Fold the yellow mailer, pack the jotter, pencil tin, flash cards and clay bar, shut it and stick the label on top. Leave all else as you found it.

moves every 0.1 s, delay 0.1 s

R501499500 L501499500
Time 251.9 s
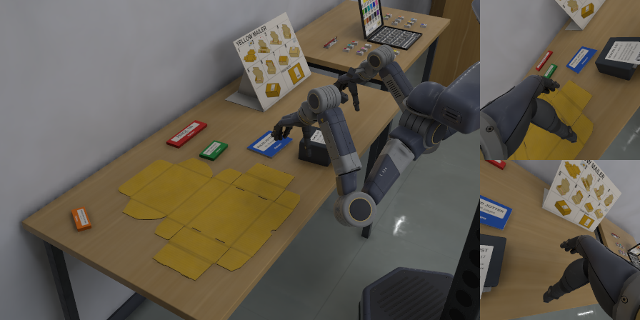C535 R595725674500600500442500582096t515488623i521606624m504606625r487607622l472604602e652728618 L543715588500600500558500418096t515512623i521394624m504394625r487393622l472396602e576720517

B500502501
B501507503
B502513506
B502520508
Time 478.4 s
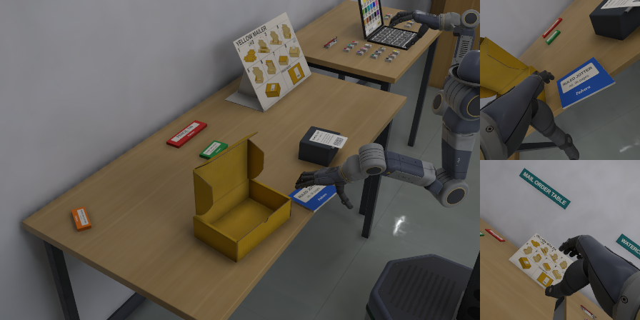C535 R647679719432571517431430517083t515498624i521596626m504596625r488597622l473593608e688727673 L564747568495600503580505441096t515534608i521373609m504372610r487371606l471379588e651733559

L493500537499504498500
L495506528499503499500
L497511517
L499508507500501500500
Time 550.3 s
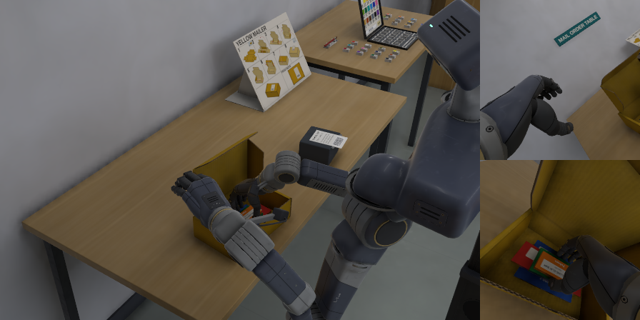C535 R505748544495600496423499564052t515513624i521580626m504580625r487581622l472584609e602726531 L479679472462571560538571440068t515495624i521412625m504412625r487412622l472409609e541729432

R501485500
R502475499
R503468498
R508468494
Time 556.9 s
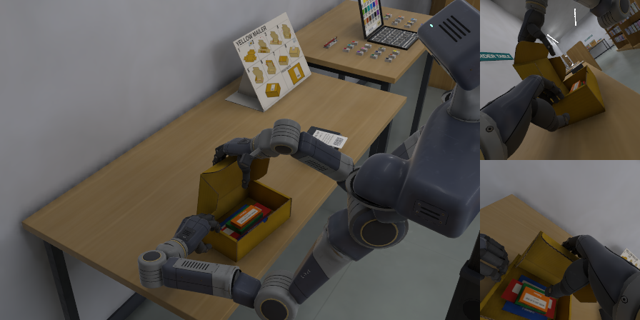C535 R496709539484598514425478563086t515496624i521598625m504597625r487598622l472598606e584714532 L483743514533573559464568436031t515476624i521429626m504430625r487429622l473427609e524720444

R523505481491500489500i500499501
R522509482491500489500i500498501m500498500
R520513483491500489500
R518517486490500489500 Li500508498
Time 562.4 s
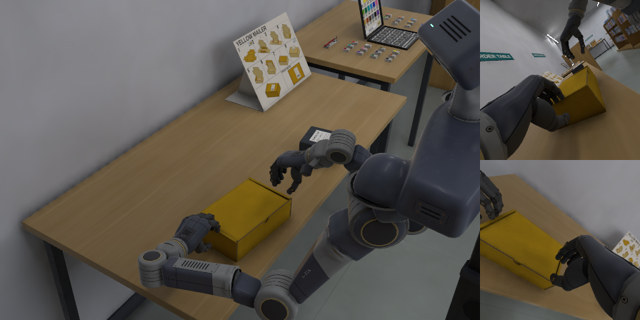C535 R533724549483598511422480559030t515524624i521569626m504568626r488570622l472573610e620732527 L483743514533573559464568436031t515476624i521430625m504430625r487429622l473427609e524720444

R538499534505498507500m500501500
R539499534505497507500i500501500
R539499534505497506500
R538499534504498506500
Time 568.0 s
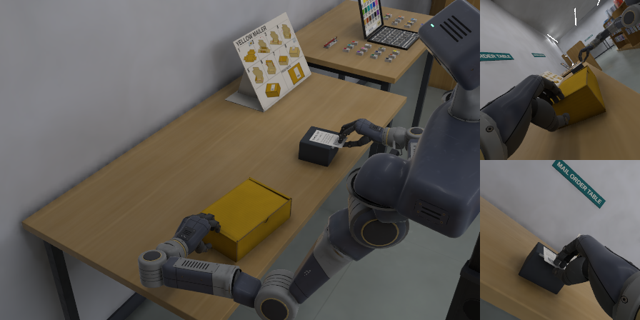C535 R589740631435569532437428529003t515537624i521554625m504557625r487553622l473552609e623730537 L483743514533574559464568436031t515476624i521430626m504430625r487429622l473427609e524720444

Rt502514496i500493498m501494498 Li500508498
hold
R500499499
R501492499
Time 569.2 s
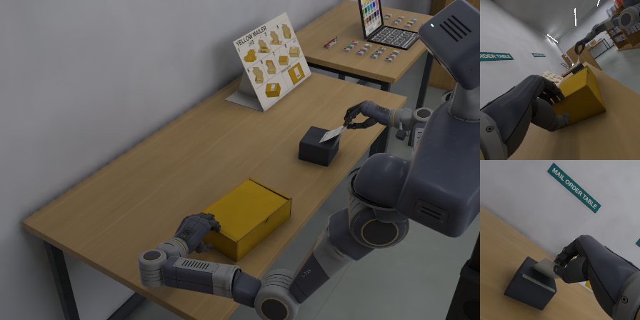C535 R591721630435570531437428530000t515542623i521553626m504553625r488550621l473550609e622729541 L483743514533574559464568436031t515476624i521430626m504430625r487429622l473427609e524720444

R487474486500501501500
R473488474500503501500
R464498465500503500500 Li500508498
R463500463500503500500
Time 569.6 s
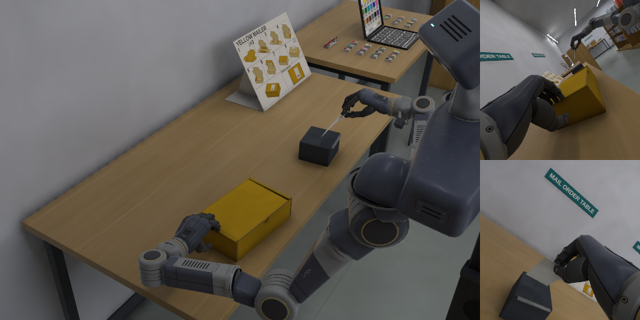C535 R585710624436569532438428532000t515542623i521553626m504553625r488550621l473550609e622730537 L483743514533574559464568436031t515476624i521430625m504430625r487429622l473427609e524720444

R463501464500503500500
R463501464500503500500
R464501464500503500500
R464501464500503501500
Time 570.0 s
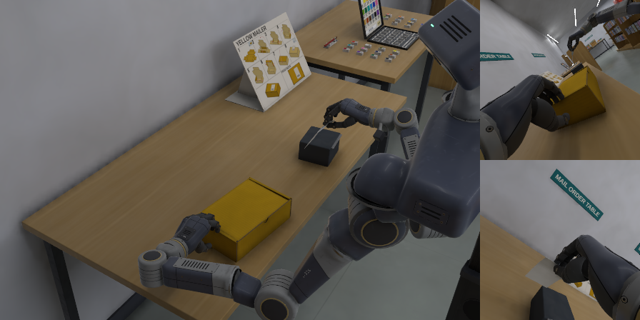C535 R566710606438570536440429535000t515542623i521553626m504553625r488550621l473550609e633733516 L483743514533573559464568436031t515476624i521430625m504430625r487429622l473427609e524720444

R463500464501503501500
R463500464501503500500
R464500464500503500500
R464500464500503500500
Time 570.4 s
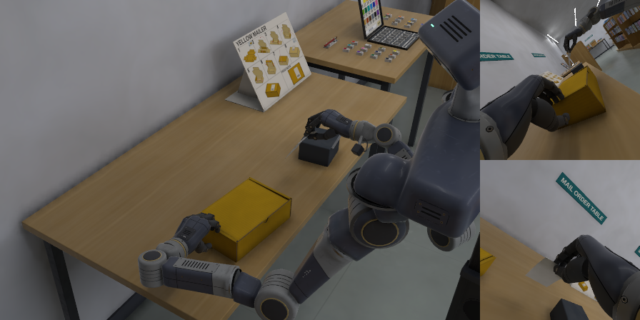C535 R552711592439570538441428537000t515542623i521553626m504553625r488550621l473550609e641732512 L483743514533573559464568436031t515476624i521430625m504430625r487429622l473427609e524720444

R464501465500503500500 Li500508499
R463501465500503500500
R463500465500504500500
R464500465500504500500
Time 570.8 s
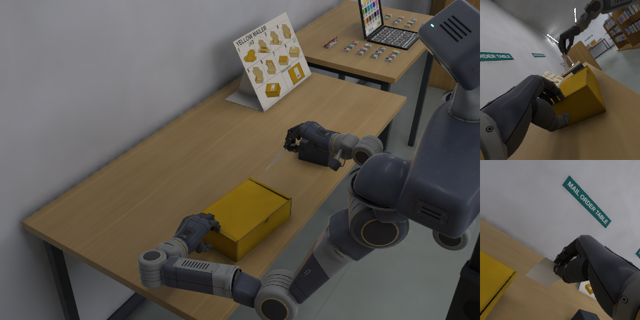C535 R535711575441570541443428540000t515542623i521553626m504553625r488550621l473550609e642733515 L483743514533573559464568436031t515476624i521430626m504430625r487429622l473427609e523720444

R465500466500504501500
R465500466500504501500t501508497i499491496m500495497r500499499
R464499465500503500500
R464499465500503500500 Li500508498
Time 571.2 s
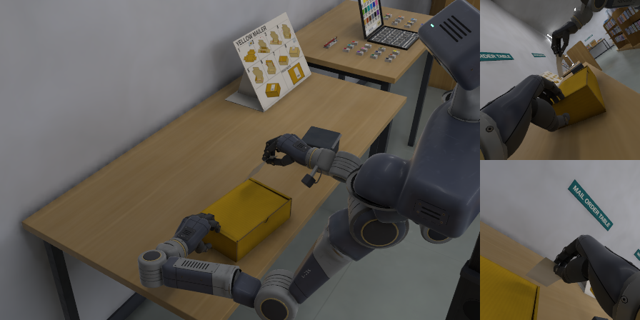C535 R519711559443570544445428543000t515542623i521553625m504553625r488550621l473550609e632733522 L483743514533574559464568436031t515476624i521430626m504430625r487429622l473427609e523720444

R473499473500503500500
R488499488
R499500498
Li499509497
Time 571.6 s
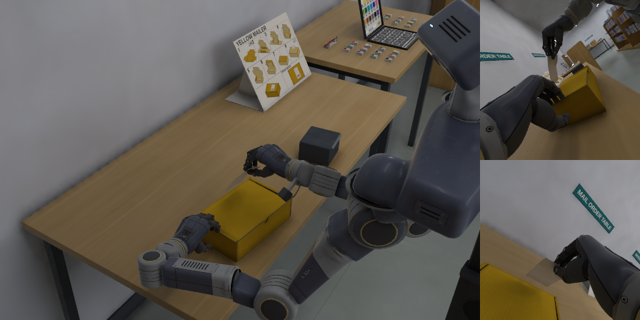C535 R508711548445570546447428545000t515542623i520552625m504553624r488549620l473550609e619732525 L482743514533573559464568436031t515476624i522429626m504430625r487429622l473427609e524720444

hold
Li499509498
hold
R501500501
hold
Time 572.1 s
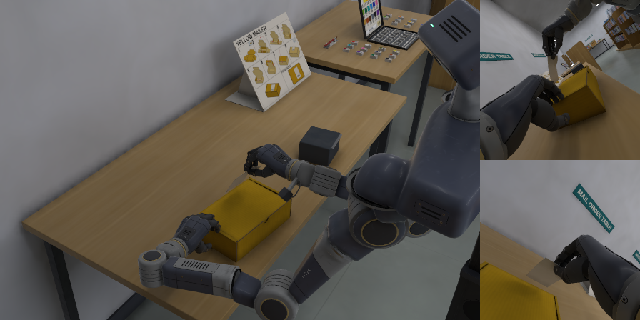C535 R508711548445570546447428545000t515542623i520552625m504553624r488549620l473550609e619732525 L483743514533573559464568436031t515476624i521430625m504430625r487429622l473427609e524720444

R501500501
hold
hold
R500507501
R499514501 Li500509499
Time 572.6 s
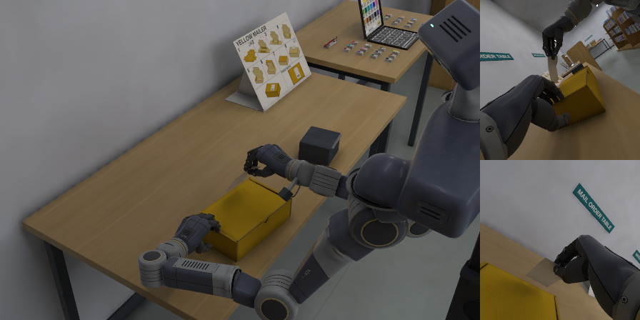C535 R508711548445570546447428545000t515542623i520552625m504553624r488549620l473550609e619732525 L483743514533573559464568436031t515476624i521430625m504430625r487429622l473427609e524720444

R499515500
R499513500
R500510500 Li500509498
R502509499
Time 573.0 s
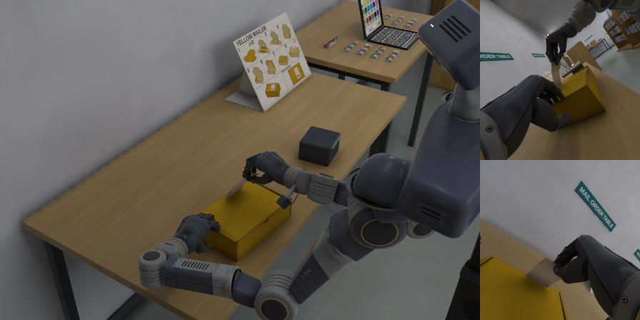C535 R507718549445570546447428545000t515542623i520552625m504553624r488549620l473550609e621732525 L483743514533573559464568436031t515476624i521430626m504430625r487429622l473427609e524720444

R506508497
R508509494
R509509492 Li500509498
R509510492
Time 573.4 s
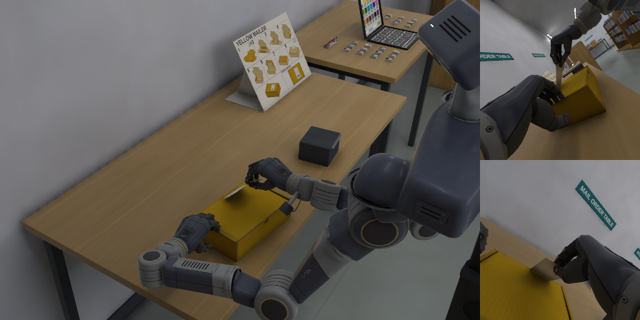C535 R509722547445570546447428545000t515542623i520552625m504553624r488549620l473550609e625733524 L483743514533573559464568436031t515476624i521430626m504430625r487429622l473427609e524720444

R509511493
R508512494
R507512494
R507513495
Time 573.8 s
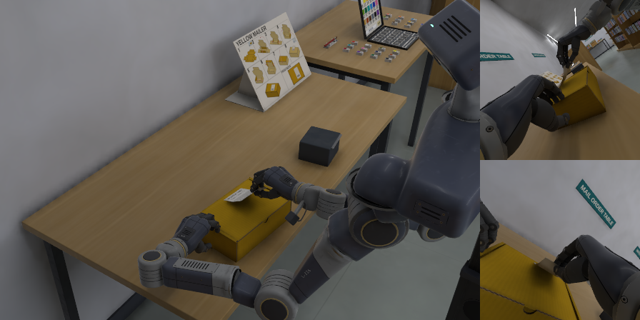C535 R513728543445570546447428545000t515542623i520552625m504553624r488549620l473550609e631733522 L483743514533573559464568436031t515476624i521430626m504430625r487429622l473427609e524720444

R506513496
R505514496
R505514496
R504513497
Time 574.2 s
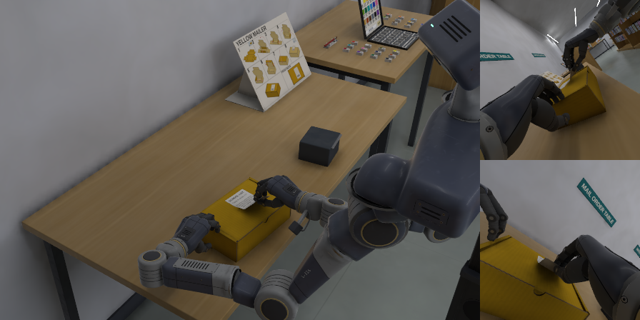C535 R515733542445570546447428545000t515542623i520552625m504553624r488549620l473550609e633733522 L483743514533573559464568436031t515476624i521430626m504430625r487429622l473427609e523720444

R503508498
hold
hold
hold
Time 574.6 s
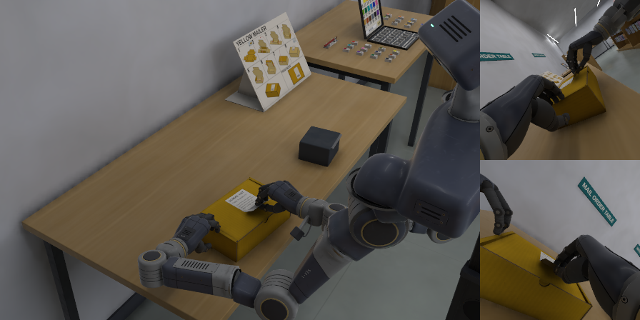C535 R516736541445570546447428545000t515541624i520552625m504552624r488550621l473550609e635733521 L483743514533573559464568436031t515476624i521430626m504430625r487429622l473427609e523720444

R498497502t501505499i500496499m500498500
R496494504t500501500i500501500m500500501r500499500 Li499509497
R496494504t500499500i500502500m500502500r500502500l500502500
R498496503t500498500i500503500m500503500r500503500l500503500
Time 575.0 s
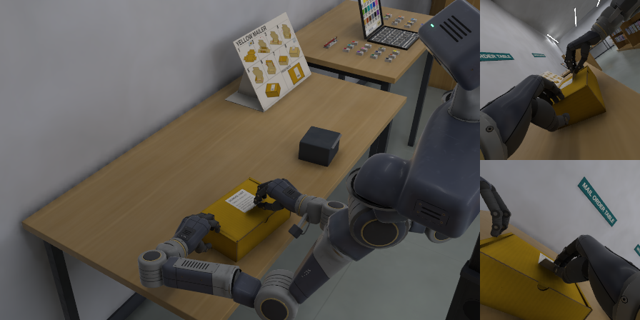C535 R515734542445570546447428545000t515540624i520553625m504553625r488551621l473550609e634733522 L483743514533573559464568436031t515476624i521430625m504430625r487429622l473427609e524720444

R500498501500500501500t500496499i500504500m500505499r500504500l500505500
Rt500491500i500509500m500508500r500508500l499510500 Li500509498
Rt500489500i500509500m500508500r500509500l500511500
Rt500489500m500506501r500510500l500509500
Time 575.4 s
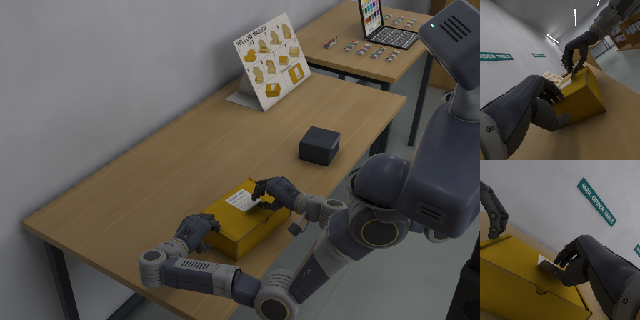C535 R514734542445569546447428545011t515534624i520559625m504559624r488557621l472559609e633733522 L483743514533573559464568436031t515476624i521430625m504430625r487429622l473427609e524720444

Rt500492500i501503500m500504501r500506501l500506500
Rt500495500 Li500509499
R503500498
R505501497l500501500
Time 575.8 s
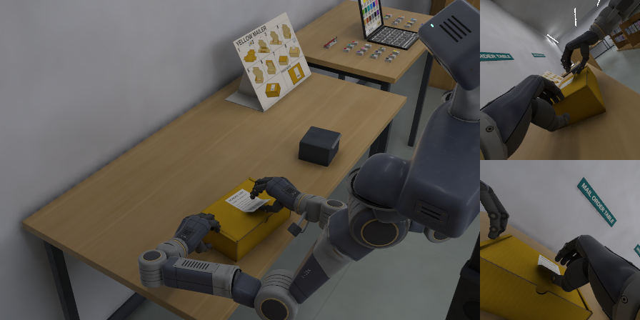C535 R515734542445569546447428545025t515524624i521564625m504565625r488565622l472566609e633733522 L483743514533573559464568436031t515476624i521430625m504430625r487429622l473427609e524720444

R506501495t500501500
R508500494t500501501
R509499493t499502501
R510499492t499502501
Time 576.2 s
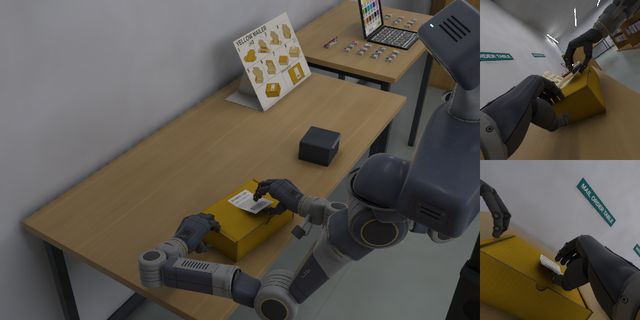C535 R517734540444569546447428545023t516526625i521564625m504565625r488565622l472567609e636733521 L483743514533573559464568436031t515476624i521429626m504430625r487429622l473427609e524720444

R511499491
R510499492t498501500
R507499495
hold
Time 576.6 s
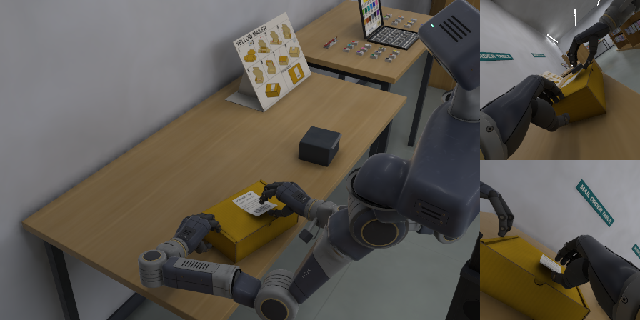C535 R521734537445569546447428545021t515528625i521564625m504565625r488565622l472567609e639733521 L483743514533574559464568436031t515476624i521429626m504430625r487429622l473427609e524720444

Li499511497
hold
R499498502t500497499i500505500m500504500r500505500l500504500
R495491506498501498500t500496499i500506500m500505500r500506500l500505500
R491484510496501495500t500496500
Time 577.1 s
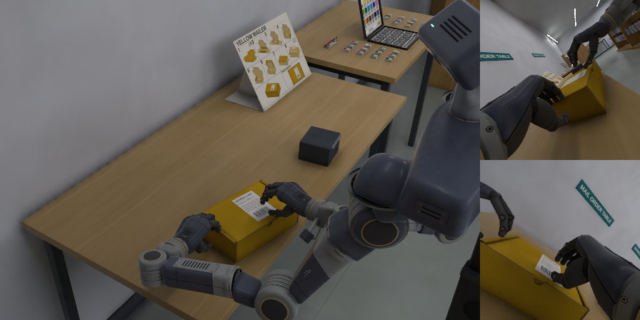C535 R521733537445570546447428545025t515527624i521567625m504567625r488567622l472569609e637733521 L483743514533574559463568436031t515476624i521430625m504430625r487429622l473427609e524720444

R489488511492502492500
R490497510489503489500 Li500511497
R490501509488502487500
R490502510488502487500
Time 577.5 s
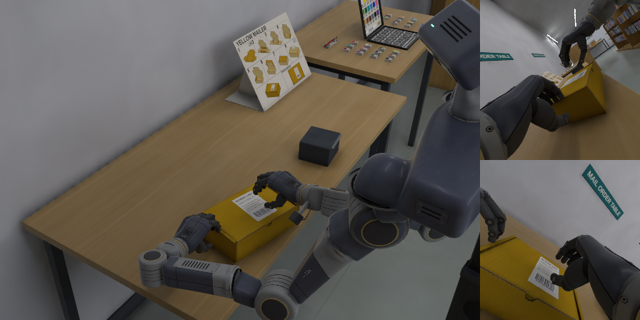C535 R516730542457582538440443556031t514524625i521570625m504570625r488571622l472572609e625733524 L483743514533574559463568436031t515476624i521429625m504430625r487429622l473427609e524720444

R489502510488503488500
R489502510488503488500
R490502510488503488500
R490502510488503488500 Li499512497
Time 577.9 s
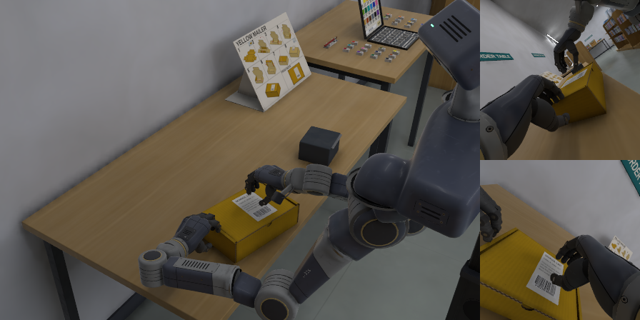C535 R512732545473593525434464565031t514524625i521570625m504570625r488571622l472572609e613730526 L483743514533574559464568436031t515476624i521430625m504430625r487429622l473427609e524720444

R489502510488503488500
R490503509489502488500
R493508507492501492500
R496513505496501496500
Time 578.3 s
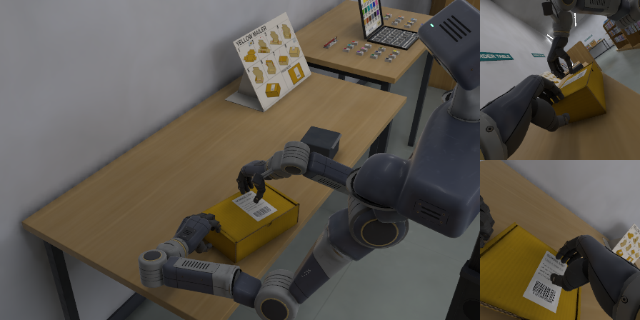C535 R508733549493599508432489572031t514524625i521570625m504570625r488571622l472572609e599724529 L483743514533574559463568436031t515476624i521429625m504430625r487429622l473427609e524720444

R499514503
R500511501
R501507500 Li500513497
R501504500t501500500
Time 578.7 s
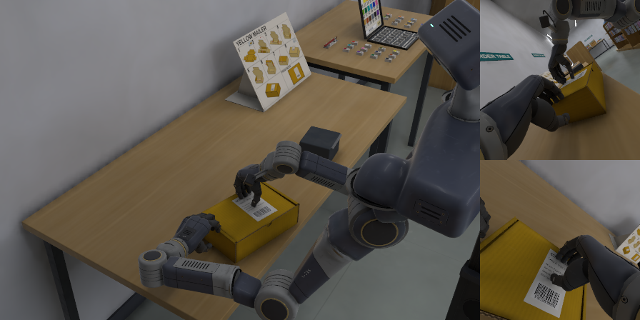C535 R507738550496600505432494573031t514524624i521570625m504570625r488571622l472572609e598724530 L483743514533574559463568436031t515476624i521430625m504430625r487429622l473427609e524720444

R501500500
R502496499
R508495492
R514498485
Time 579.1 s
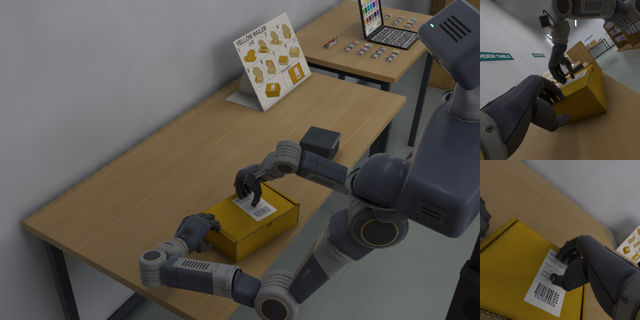C535 R507738550497600504432495573031t515524624i521570625m504570625r488571622l472572609e598724530 L483743514533573559464568436031t515476624i521430625m504430625r487429622l473427609e524720444

R510504488
R504508496
R501507500
R501504501
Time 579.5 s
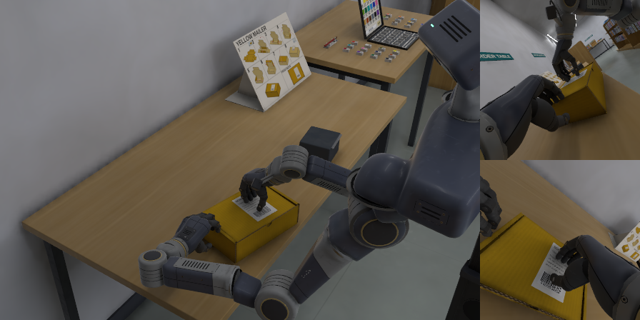C535 R511738545496600505432494573031t515524624i521570625m504570625r488571622l472572609e601725528 L483743514533573559464568436031t515476624i521430625m504430625r487429622l473427609e524720444

R501500501
R502496500 Li499513498
R508495492
R513498485
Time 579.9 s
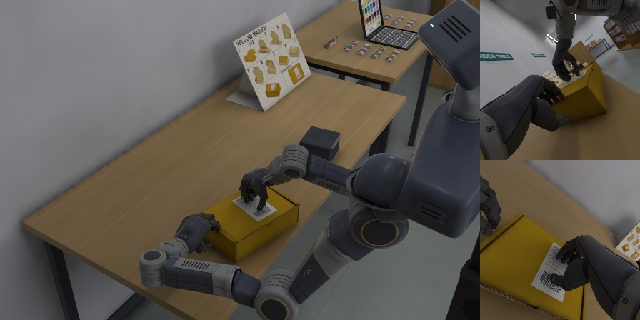C535 R511738545497600504432494573031t515524624i521570625m504570625r488571622l472572609e601725528 L483743514533573559464568436031t515476624i521430625m504430625r487429622l473427609e524720444

R510504489
R504509497
hold
Li500512496
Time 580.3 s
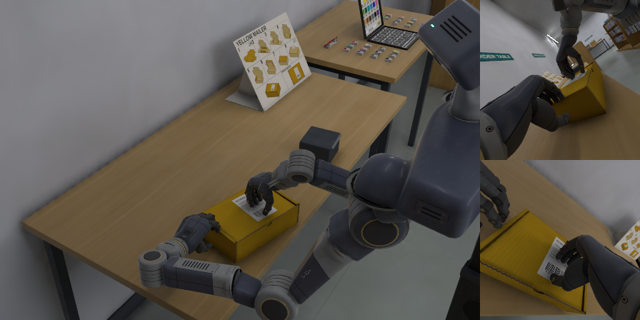C535 R515738541496600505432493573032t515523624i521570625m504570625r488571622l472572609e604727527 L483743514533573559464568436031t515476624i520431626m504430625r487429622l473427609e524720444

R500500501
R501496501
R500495500
hold
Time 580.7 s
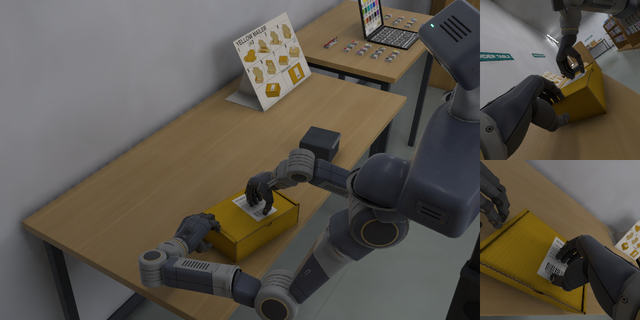C535 R515738541497600505432494573031t515523624i521570625m504570625r488571622l472572609e603727527 L483743514533573559464568436031t515476624i521430625m504430625r487429622l473427609e524720444

hold
hold
hold
R502487499 L500497499i500512496
R506475498500500501500 L499488495498499500500
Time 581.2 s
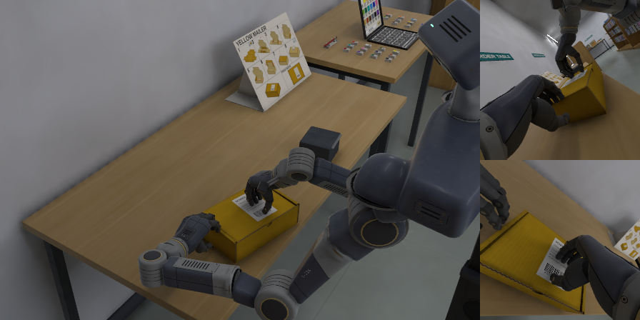C535 R515737541496600505432494573031t515523624i521570625m504570625r488571622l472572609e603727527 L483743514533573559464568436031t515476624i521430625m504430625r487429622l473427609e524720444

R518472502502497503500 L499475483499495500500i500498501e509506487
R531474508505494506500 L500467469500490501500i500490503
R540476511507492507500 L501464463500487501500i500490503
R542477513507491508500 L501464463500486500500
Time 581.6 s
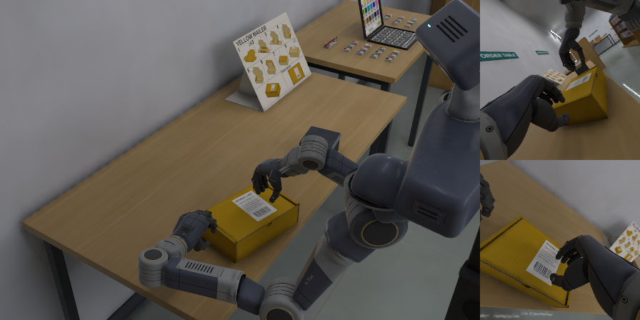C535 R521726543491599508429488570031t515524624i521570625m504570625r488571622l472572609e606728527 L482734507528574560469567432028t515476624i521436624m504430625r487429622l473427609e528723439

R541478514507491508500 L499465464500487500500
R540478514507491508500 L499468467500489500500i500499500
R540478514507491508500 L500480479500493499500
R538480513507493507500
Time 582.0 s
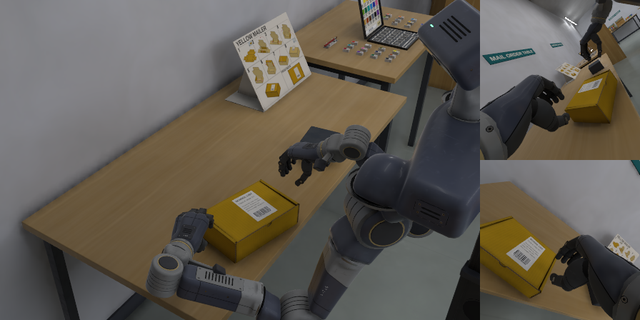C535 R539716549477596516423472557031t515524624i521570625m504570625r488571622l472572609e623733525 L481719491515575565483567427031t515476624i521431625m504430625r487429622l473427609e535727435

R524487508504496504500
hold
R501500501
R500501500500500500500
